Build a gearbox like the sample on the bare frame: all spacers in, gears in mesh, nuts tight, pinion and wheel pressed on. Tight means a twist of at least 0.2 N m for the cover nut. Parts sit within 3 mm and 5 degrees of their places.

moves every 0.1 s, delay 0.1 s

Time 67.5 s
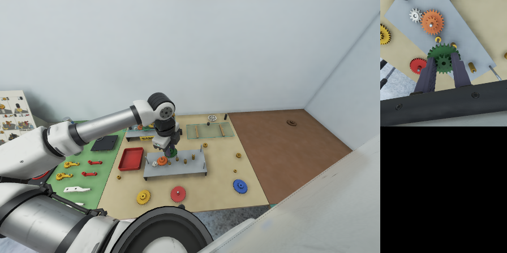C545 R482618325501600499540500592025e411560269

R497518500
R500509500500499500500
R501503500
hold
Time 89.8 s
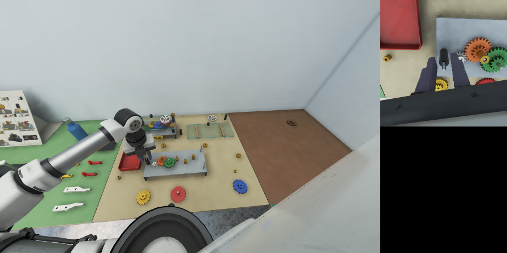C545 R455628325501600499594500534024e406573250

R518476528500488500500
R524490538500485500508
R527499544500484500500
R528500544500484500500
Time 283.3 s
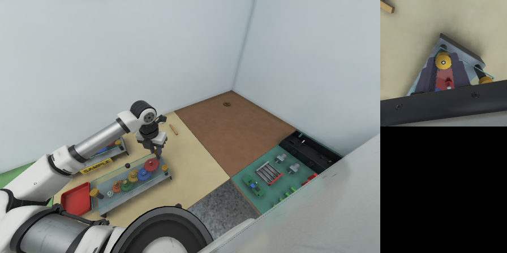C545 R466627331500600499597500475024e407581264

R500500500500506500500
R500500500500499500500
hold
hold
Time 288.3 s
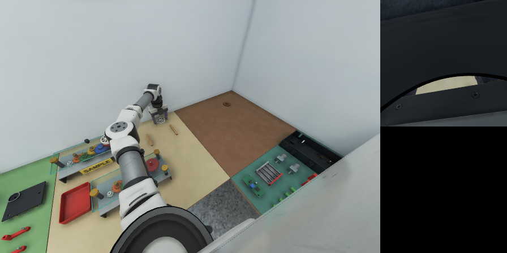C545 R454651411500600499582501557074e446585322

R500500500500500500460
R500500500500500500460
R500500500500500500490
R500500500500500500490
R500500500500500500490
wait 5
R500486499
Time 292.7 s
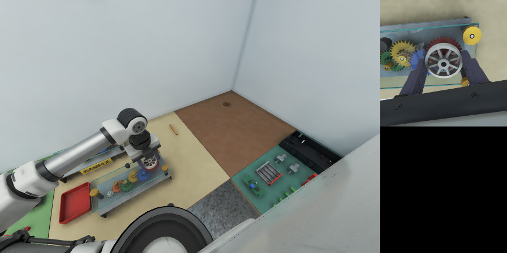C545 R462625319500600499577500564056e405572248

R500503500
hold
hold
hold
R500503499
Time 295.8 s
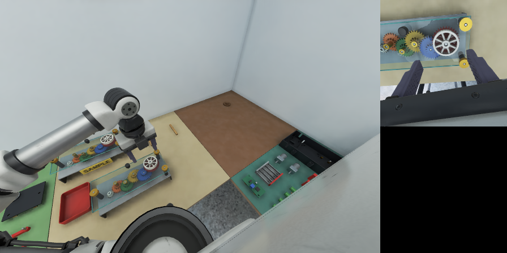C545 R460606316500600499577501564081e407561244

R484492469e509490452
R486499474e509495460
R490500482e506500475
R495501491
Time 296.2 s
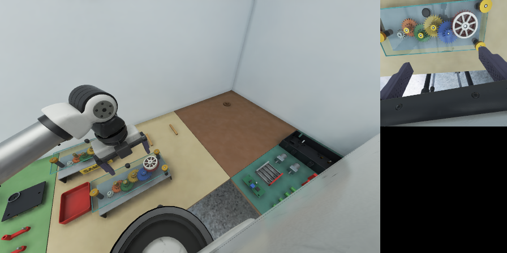C545 R454599304500600500577500564110e411556226

hold
R500500500
hold
hold
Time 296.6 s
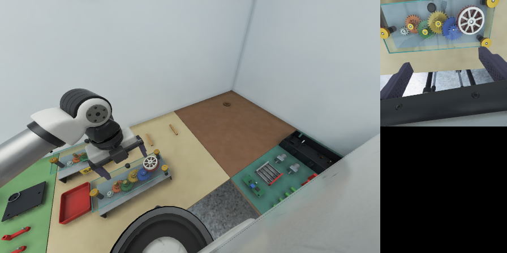C545 R453600301500600499577500564110e411556223

hold
hold
hold
hold
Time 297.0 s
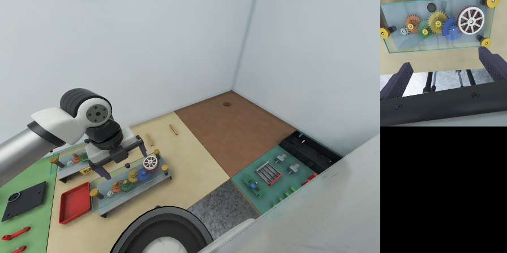C545 R453600301500600499577500564110e411556223

hold
hold
hold
hold
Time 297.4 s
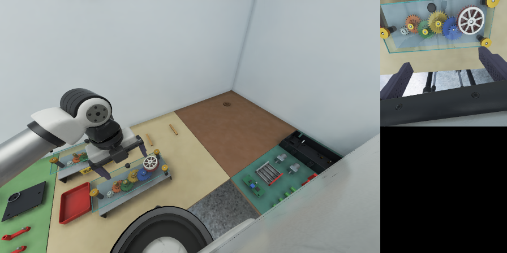C545 R453600301500600499577500564110e411556223

done
